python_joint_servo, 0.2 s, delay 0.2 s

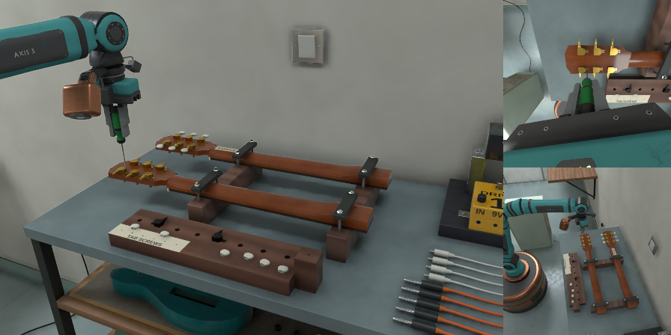R joints 13 9 80 0 91 157, 727 -154 193, 0 0 -100, 18 -98 0, 20. Base. Camera -72 -845 555, 83 37 -42, 39 -92 -4
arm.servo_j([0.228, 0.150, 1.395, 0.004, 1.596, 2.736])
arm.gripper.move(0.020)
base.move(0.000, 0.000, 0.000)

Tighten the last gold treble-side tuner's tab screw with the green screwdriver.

arm.servo_j([0.228, 0.150, 1.389, 0.005, 1.603, 2.061])
arm.gripper.move(0.000)
